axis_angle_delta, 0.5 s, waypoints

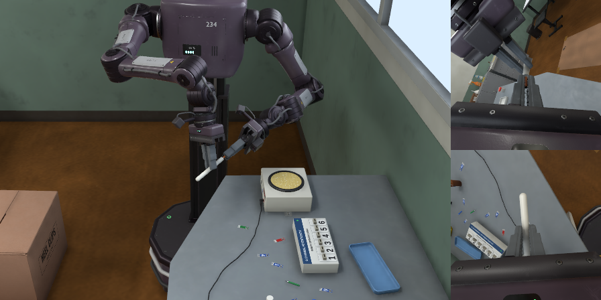R 574 77 216, 30 16 -94, -67 -67 -33, 10. L 525 123 224, 74 -63 -24, -45 -20 -87, 4. Base. Camera 1860 205 1056, -85 -6 -52, -8 100 2

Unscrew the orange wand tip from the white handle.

right position: 0.2 -0.2 0.1; rotation: -0.74 -0.67 0.04 0.5; gripper: 0.0
left position: -0.1 0.0 0.0; rotation: 0.81 -0.44 -0.38 0.5; gripper: 1.9
base: 0.0 0.0 0.0
